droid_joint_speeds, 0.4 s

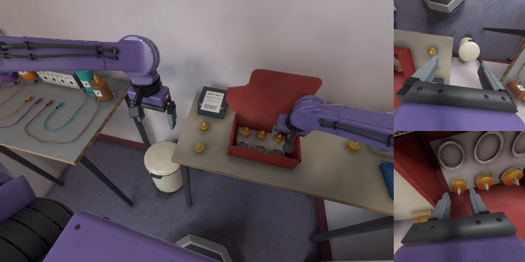R joints 111 33 50 95 -79 -58 77, 600 -163 57, 36 1 -93, -5 100 0, 46. L joints 151 53 35 122 -37 -88 74, 420 245 193, 0 0 -100, 0 100 0, 94. Torso joints 693. Base. Camera 121 22 620, 56 18 -81, 30 -95 0

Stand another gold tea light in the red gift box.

[0.30, 0.21, 0.07, 0.17, 0.32, -0.33, -0.03, 0.43, -0.01, -0.01, 0.00, -0.01, 0.00, 0.01, 0.00, 0.00, 0.001, 0.000, 0.000, 0.000]
